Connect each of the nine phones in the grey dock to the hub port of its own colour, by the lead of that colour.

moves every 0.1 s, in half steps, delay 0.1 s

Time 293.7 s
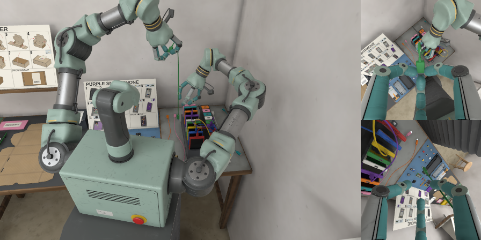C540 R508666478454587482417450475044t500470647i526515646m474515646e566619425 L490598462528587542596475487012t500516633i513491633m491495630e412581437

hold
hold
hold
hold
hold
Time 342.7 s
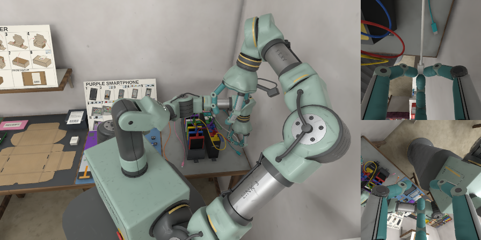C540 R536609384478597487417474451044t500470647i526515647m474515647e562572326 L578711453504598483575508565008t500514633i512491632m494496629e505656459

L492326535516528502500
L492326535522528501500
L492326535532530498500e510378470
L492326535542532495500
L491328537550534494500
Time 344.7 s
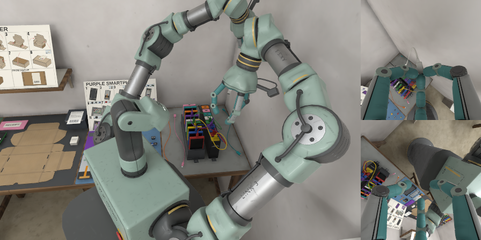C540 R536608384478597487417474451044t500470647i526515647m474515647e562572326 L567581464552568551585462464006t500514633i509491632m495497629e479580448

Lt500496497i500506498m498499501
Lm497499502
Li499507498m498499502
L498496496t500495497i498507497m500500501
Lt500494496i496507496m502501499
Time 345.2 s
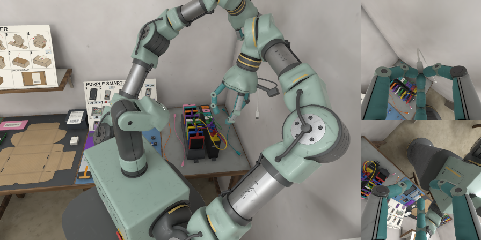C540 R536609384478597487417474451044t500470647i526515647m474515647e562572326 L566575463557564551582462457007t500514633i511491633m494497629e477579447

hold
hold
Lt500495497i497507497m499499501
Lt500496498i498506498m497498502
hold
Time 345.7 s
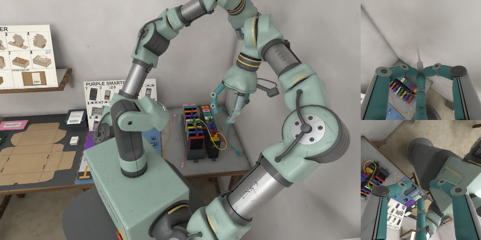C540 R536609384478597487417474451044t500470647i526515647m474515647e562572326 L566575463557564551581461457005t500514633i511491633m496498628e477579447

Lt500496497m498499501
Li497506497m501501500
Lt500494496i496507495m502502498 B500500502
B500500507
Lm501501499 B501501516
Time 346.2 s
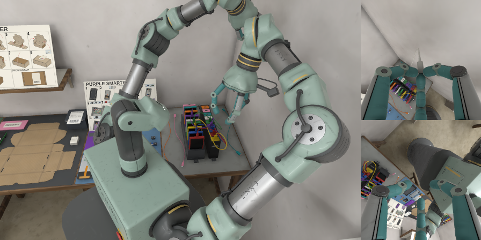C540 R536609384478597487417474451044t500470647i526515647m474515647e562572326 L565575463557564551582462457006t500514633i511491633m495497629e477579447

Lt500496497i498506497m498498502 B502501525
B503501535
Lm498499502 B503502544
Lt500495497i497507497m500501500 B503503552
Lt500494496i496507496m501501499 B504503559
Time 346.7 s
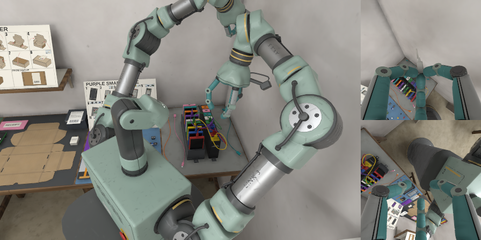C540 R533609392479597485422474443044t500470647i526515647m474515647e563572337 L554575473552564557585462465006t500514633i511491633m495497629e467579449

B504502565
B505503571
Lt500496497i498506497m498499501 B505503576
Lm498498502 B505504581
B505503584
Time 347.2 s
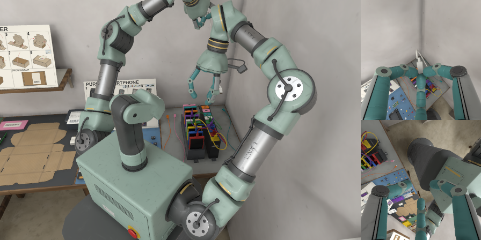C540 R520608408484597480438474426044t500470647i526515647m474515647e563572362 L521575492537564567591462486006t500514633i511491633m495498628e443579448

Lm499499501 B505504586
Lt500495497i497506497m501501500 B506504587
Lt500495496i496507496m502501499 B506504587
B506503586
B505504584
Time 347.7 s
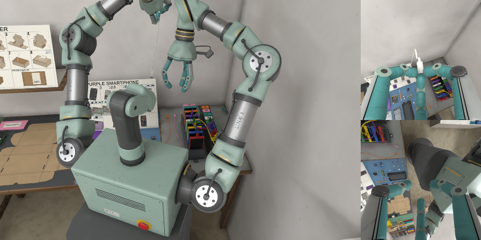C540 R498609424490597476463474411044t500470647i526515647m474515647e553572393 L474575505515564575591461514006t500514633i511491633m495497629e413579439

Lt500496497i498505497m498499501 B505504581
Lm497499502 B505503577
B504503572
B504503566
Li497506497m500501500 B504503559
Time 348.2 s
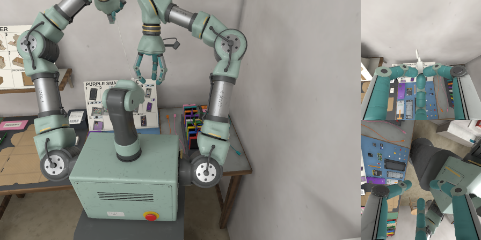C540 R474609433498597474489474404044t500470647i526515647m474515647e537572418 L429575503493564577583461539007t500514633i511491633m494497629e389579423

Lt500495497i496507496m502501499 B504502551
Lm502501498 B503502543
B502501535
Li497506497m499499501 B501501527
Lt500496498i498505498m498498503 B501500517
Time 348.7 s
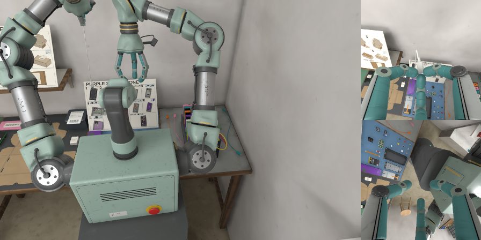C540 R459609434502597474506474404044t500470647i526515647m474515647e523572431 L401575496480564574575461553005t500514633i511491633m496498628e376579409

B501500508
Lm499499501
Lt500496497i497506496m500500499
Lt500495497m501501499
Li496507496m501501499
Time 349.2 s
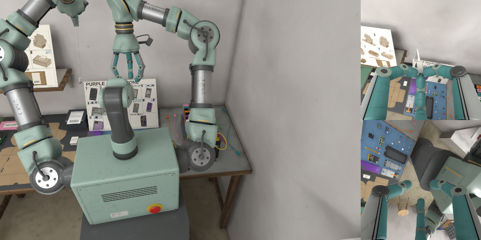C540 R457609434503597474510474404044t500470647i526515647m474515647e520572433 L397575494478564574573461556006t500513633i511491633m495497629e375579407

hold
Lt500496497i497506497m499499501
Li499505498m498499502
hold
hold
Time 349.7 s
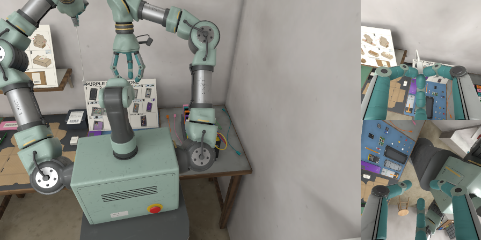C540 R457609434503597474509474404044t500470647i526515647m474515647e520572433 L397575494478564574573461556006t500514633i511491633m495497629e375579407

R507508507498506500500 L513502490498504500500i498506497m499500500
R513522523496512500500 L528510482496508500500i496506496m501500499
R524548549494526503500 L557522469490514499500t500495497i495507496m502501499
R536570574490538503500 L583532457484522500500
R544588593489548505500 L606540448480528499500m501501500
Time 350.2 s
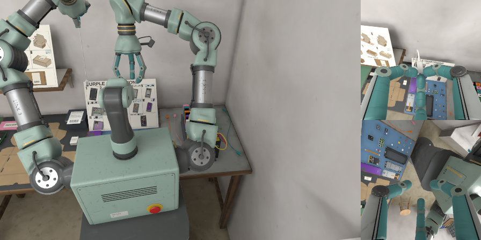C540 R458611437501596473505473404044t500470647i526515647m474515647e522574435 L400576492480565573575462554006t500513633i511491633m495497629e374579407

R551598602486552504500 L620546443478530499500t500496497i499505498m497499502
R554604606484554504500 L623550438478532499500
R552606606484556504500 L623550436478532499500t500497497i500505498
R550606607486556504500 L619550435476532499500m499499500
R550604607486556504500 L619548437476534499500t500496497i497506497m501500499
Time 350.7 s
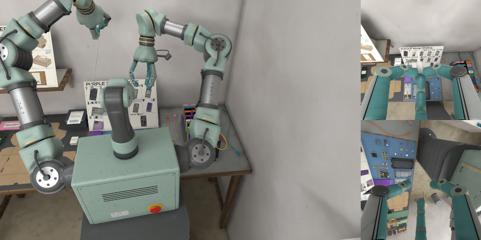C540 R466630457488593465474464411044t500470647i526515647m474515647e535589447 L422586482494575566584469543007t500513633i511491633m494497630e377578408

R550604609486556504500 L619550437476532499500t500495497i495506496m502501499
R550604609486556504500 L617548439478532499500t500494497e547516538
R547604605486554504500 L600542447480528499500i494507495e543518537
R539600598488552503500 L579532456484522498500t500495498i497507497m499500501
R516586579490542503500 L551520469490514499500t500496497i498506497m498499501
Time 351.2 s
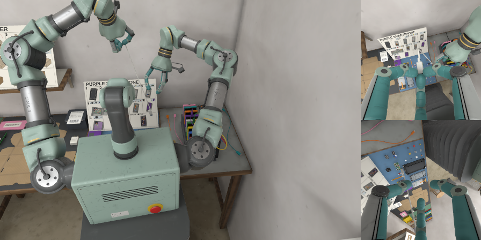C540 R475650478472589464445454430044t500470647i526515647m474515647e545606454 L446596471507584554592474529005t500513633i510490633m496498629e385579414

R487570556494532503500 L526510481t500496497
R455552530 L509502489498504500500i499506497m498499501
R433538510498510500500 Lm499499501
R425530497500504500500 Li497507497m501500500
R429524495 Lt500495497i495507496m502501499
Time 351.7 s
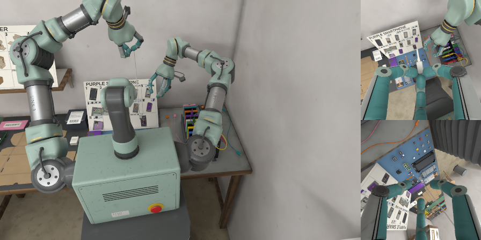C540 R473664490464587466433450445044t500470647i526515647m474515647e543616458 L453599467510587549594475524007t500513633i511491633m494497629e389580416

R447516495 Li495507495
R465510494 L500498498
Lt500496497i498506497m498499501
Li499506498m498499502
hold
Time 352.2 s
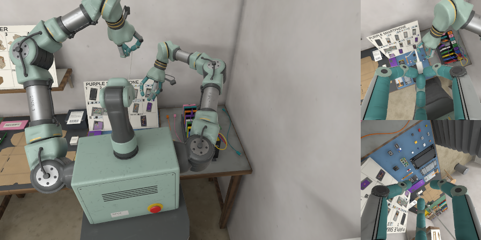C540 R463668489463587466432450446044t500470647i526515647m474515647e537618461 L452599467510587549594475524005t500513633i510491633m496498629e389580416

hold
hold
Li497506497m500500499
R496496497 L496498497t500495497i497507496m501501499
L494498497
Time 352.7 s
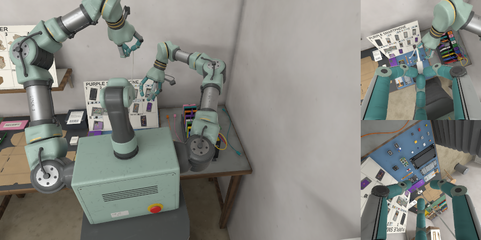C540 R463668489463587466432450446044t500470647i526515647m474515647e536618461 L452599467510587549594475524006t500514633i511491633m495497630e389580416

R496496497 Li496507496
Lt500496498i499505498m498499502
Lt500496497
hold
L500498496i498506497m499499500
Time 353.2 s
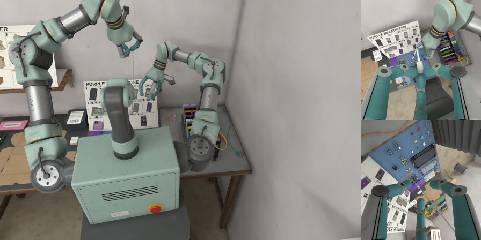C540 R462668489463587466432450446044t500470647i526515647m474515647e536618461 L452599467510587549594475524006t500513634i511491633m495497630e388580416

Li497506497m501500499
Lt500495497i496506496
Li495507496m502501499
Li495507495
Li496506496m500500501
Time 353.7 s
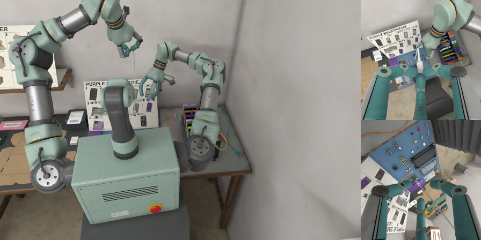C540 R462668489463587466432450446044t500470647i526515647m474515647e536618461 L452599467510587549594475524006t500513633i511491633m495497629e388580416

Lt500496497i498505497m498499501
Lm497499502
Lm498499501
Li497506497m499500500
Lt500495497i496506496m502501499
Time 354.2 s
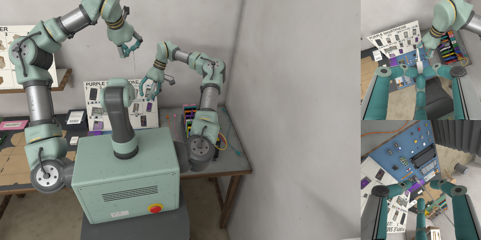C540 R462668489463587466432450446044t500470647i526515647m474515647e536618461 L452599467510587549594475524007t500513633i511491633m494497630e388580416

Li495507495
Lm502501499
hold
Lt500496497i498505498m498499502
Lm497498502
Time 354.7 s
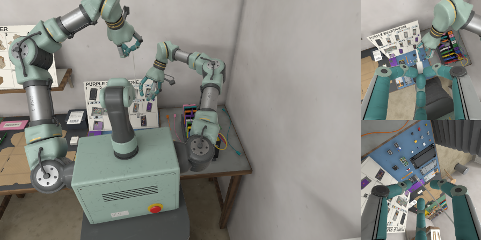C540 R462668489463587466432450446044t500470647i526515647m474515647e536618461 L452599467510587549594475524005t500513633i511491633m496498628e388580416

hold
Li497506497m499499500
Li496506496m501501499
Lt500495497i495507496m503502499
Lm502502499
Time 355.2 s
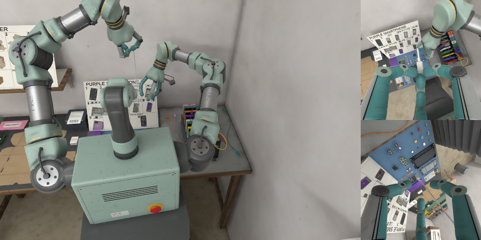C540 R462668489463587466432450446044t500470647i526515647m474515647e536618461 L452599467510587549594475524007t500513633i511491633m494497629e388580416

Li496506496m500500501
Lt500497498i499505498m497498502
hold
hold
hold
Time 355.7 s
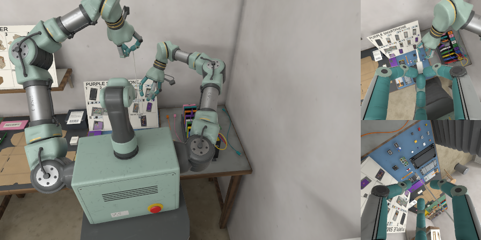C540 R462668489463587466432450446044t500470647i526515647m474515647e536618461 L452599467510587549594475524006t500513633i510491633m495497630e388580416

Lt500496497i497506496m501501499
Li496506496m502501498
Lt500495497
Lm501500500
Lt500496498i498505498m498499502
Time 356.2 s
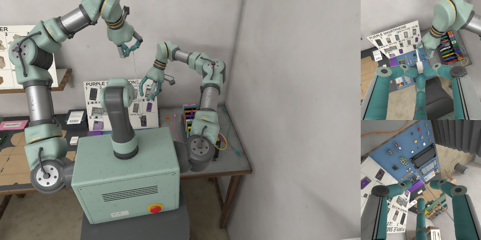C540 R462668489463587466432450446044t500470647i526515647m474515647e536618461 L452599467510587549594475524006t500513633i510491633m495497628e388580416

hold
hold
hold
Li498506497m500499500
Lt500496497i497506496m501500499
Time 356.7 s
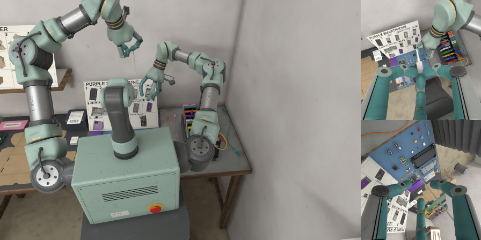C540 R462668489463587466432450446044t500470647i526515647m474515647e536618461 L452599467510587549594475524006t500513633i511491633m494497630e388580416

R498500496500496500500t500503499i497498499m503498499
R494502497500488500500t500506498i492496497m507496497
R486508498500472500500t500502499i497499499m502499499 Lm500500501
R477514497500454500500t500504499i495497499m505497499
R469520498500438500500t500500501i501500501m499500501 Li499505498m498499502
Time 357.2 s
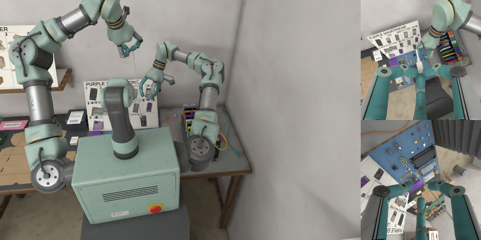C540 R462668489465587464435450442034t500474645i521512645m478513645e534618462 L452599467510587549594475524006t500513633i510491633m495497629e388580416

R463522497500428500500t500503499i496498499m504498499 Lt500497497
R461524497500422500500t500498501i503502501m497501501 Lt500496497i498506497m499500500
R461524497500420500500 Lt500496498i495505497m501501500
R463524497500424500500 Lt500500501i500500501m497498502
R469520494502434500500i502501501 Lt500501502
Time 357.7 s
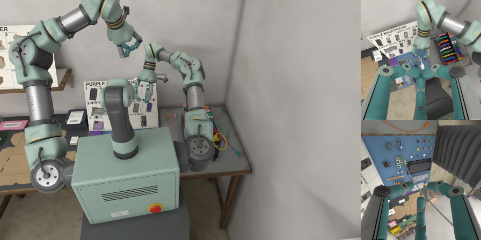C540 R456673489485586452467450420035t500474646i521512646m478512646e512620464 L452599467510587549594475524002t500510631i509496631m494496630e388580416

R477514493502452502500 Lm497498502
R487508494502470502500
hold
R501500494500494500500
hold
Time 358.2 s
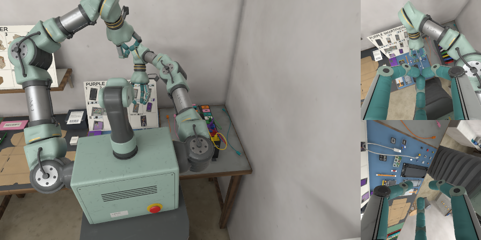C540 R452676489500587450494450413038t500473646i523514647m477513646e495622462 L451599467510587549594475524005t500511633i510495632m491494632e388580416

hold
hold
hold
hold
hold
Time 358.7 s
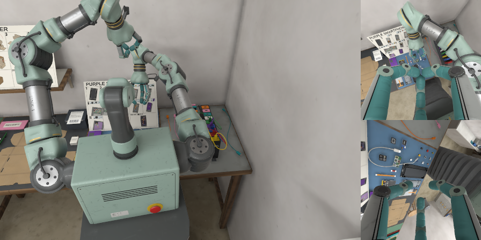C540 R452676490500587450495450414038t500473646i523514647m477513646e494622461 L452599467510587549594475524005t500511633i510495632m491494632e388580416

R505498491
hold
R505498491
hold
hold
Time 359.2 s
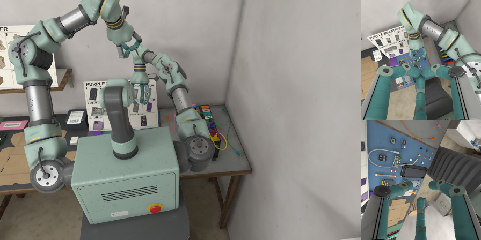C540 R452676489500587450494450414038t500473646i523514647m477513646e495622462 L452599467510587549594475524005t500511633i510495632m491494632e388580416

hold
hold
hold
hold
hold
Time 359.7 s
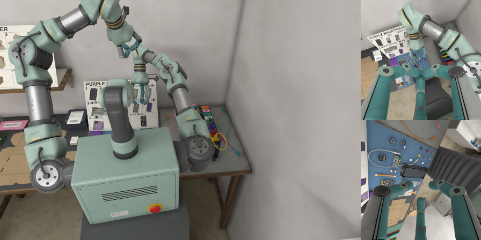C540 R452676489500587450495450414038t500473646i523514647m477513646e495622462 L452599467510587549594475524005t500511633i510495632m491494632e388580416

hold
hold
hold
hold
R506508497t500504500i496498500m503499501
R511520505500498500500t500505500i495497500
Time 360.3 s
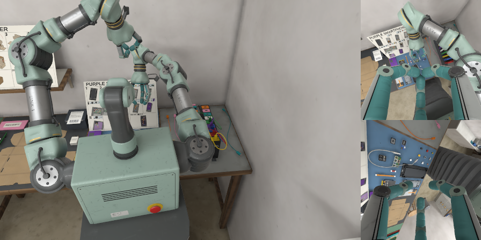C540 R452676489500587450495450414038t500473646i523514647m477513646e495622462 L452599467510587549594475524005t500511633i510495632m491494632e388580416

R518534514m504498500
R520544518t500505500i495497500m505497500
R518540516t500504500m505497500
R515528510t500502500i497498499m503498499
R508514503t500505498i492495497m508496497
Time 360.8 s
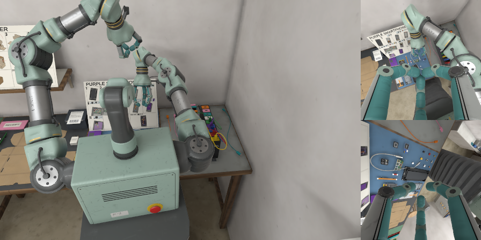C540 R455682493501586450495450414025t500480646i517510647m482510647e493627462 L452599467510587549594475524005t500511633i510495632m491494632e388580416

Rt500501500i498499499m502499499
Rt500504499i495497498m505497498
Rt500501501i500500501m500500501
Rt500503501i498499502m501499502
Rt500503501i499499502m501499502
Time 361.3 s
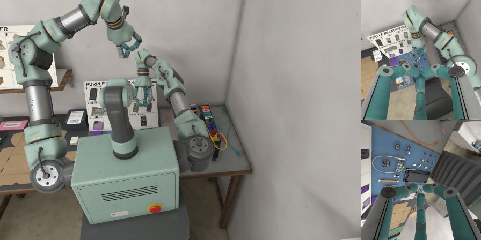C540 R455684494501587450495450414013t500484646i512507645m488507645e491629462 L452599467510587549594475524005t500511633i510495632m491494632e388580416

Rt500504501i497498501m503498501
Rt500505500i495497500m505497500
Rt500505500i495497500m505497500
Rt500506500i495497500m505497500
Rt500505500i495498500m505497500
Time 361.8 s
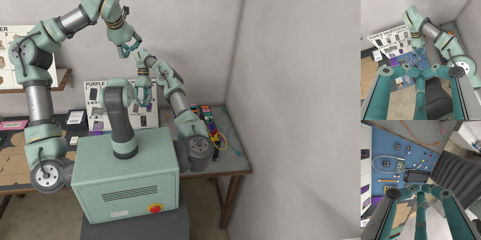C540 R455684494501587450495450414004t500490647i508504647m491505647e491630462 L452599467510587549594475524005t500511633i510495632m491494632e388580416

Rt500503499i495497498m504498498
Rt500505497i492496496m507496496
Rt500506497m507496496
Ri493496496
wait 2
R504508483504494501500t500504498i495497497m505497497 L488506487498498500500t500508500i507495500m493496500
R501516476508488503500t500497499i501500498m499501498 L473516477496496500500
R497530460517478506500t500490499i509505499m492505499 L447530462494494501500
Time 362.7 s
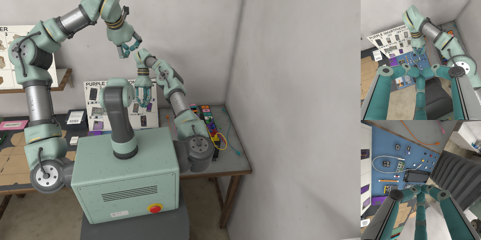C540 R456685494501587450496450413000t500493647i506504648m493504647e492629462 L451599467510587549594475524008t500512633i511494632m490494632e388580416

R491542447523470509500t500488499i511506499m490506499 L425542449490492501500
R488554435530464510500 L403556434488490501500t500501500
R483564426532456514500 L388566423484488502500
R482568422536452516500 L379572416484486502500e383552470
R482572418536448516500 L374574413482484502500e383558464
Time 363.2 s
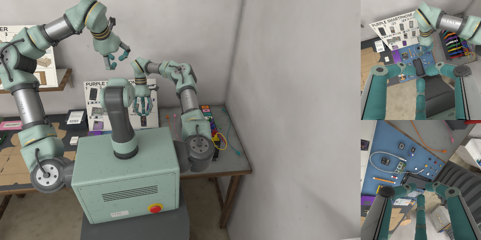C540 R455694485505593464515464408022t500481646i516509647m484509646e507626465 L437608458507589544593478531022t500519633i517490632m484490632e373585412

R482574418536448516500e537512503 L378584415480484502500
R484576417536448516500 L389594419476484501500
R486574421534452516500 L406610425472482502500
R487574425530458514500 L425628433466480500500
R490574437522468511500 L440640439462480501500
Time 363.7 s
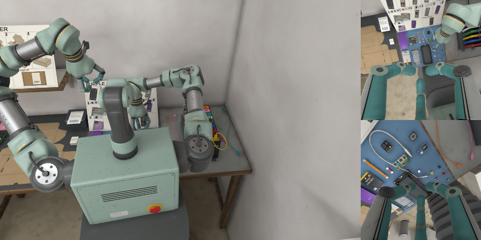C540 R451709471504599490549489413024t500480646i517510647m483510646e515628465 L414625442503595532589483543022t500519633i517490632m484490632e352597405

R494572448513480506500 L448648442458480501500
R497572460 L455640447460482501500
R498570466 L460626453464482501500
R500566470 L471594461474486499500
R499558474 L483558474484492500500
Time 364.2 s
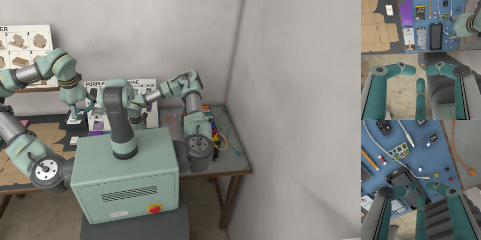C540 R449723462500600500561500421024t500480646i517510647m483510646e513635466 L403652431500600508582496557022t500519633i517490632m484490632e341614404

R501544480 L494528487492496499500
R502530486
hold
hold
L502496498
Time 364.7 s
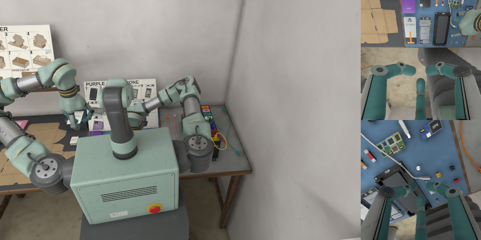C540 R449732458500600500561500421024t500480646i517510647m483510646e511642467 L401660427500600500580499560022t500519633i517490632m484490632e338620404

hold
hold
hold
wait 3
R502498502 L508498499
R502498504
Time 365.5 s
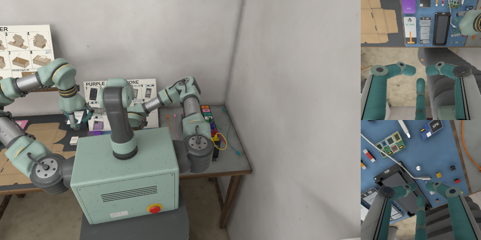C540 R449732458500600500561500421024t500480646i517510647m483510646e511642467 L401660427501600500580499560022t500519633i517490632m484490632e338620404

hold
hold
hold
hold
R504510500i499500500
R504524501t500503499i495497498m504497498
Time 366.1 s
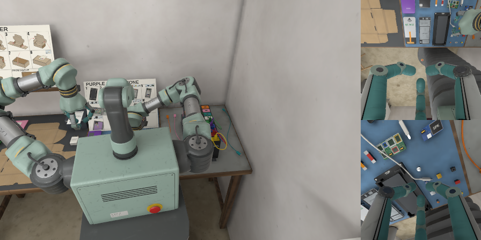C540 R449732459500600500561500421024t500480646i517510647m483510646e511642467 L401660427501600500580499560022t500519633i517490632m484490632e338620404

R506538503502502502500t500502500i498499500m501499500
R506544503t500502499i497498498m503498499
R506536503t500500501i501501501m499501501
R504526501t500501500i497498499m502499499
R502518500t500503499i496498498m504498498
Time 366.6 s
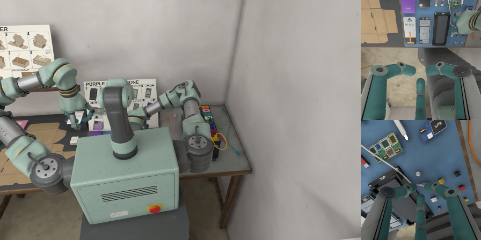C540 R450739460500600500560501420019t500482646i514508646m485508646e512647467 L401660427501600500580499560022t500519633i517490632m484490632e338620404

R502516498t500500501i501501501m499500501
R502512498t500499501
hold
Rm499501501
Ri501500500
